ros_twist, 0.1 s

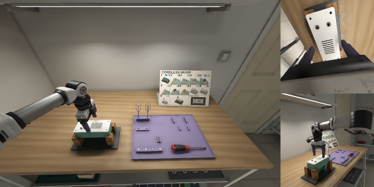R 683 151 158, 0 0 -100, 97 -23 0, 88. Base. Camera 254 -21 637, 78 -19 -60, -24 -97 0

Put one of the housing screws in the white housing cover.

twist: {linear: {x: -0.038, y: -0.067, z: 0.065}, angular: {x: 0.00, y: 0.00, z: -0.26}}
gripper: {position: 0.048}
cmd_vel: {linear: {x: 0.000, y: 0.000}, angular: {z: 0.00}}
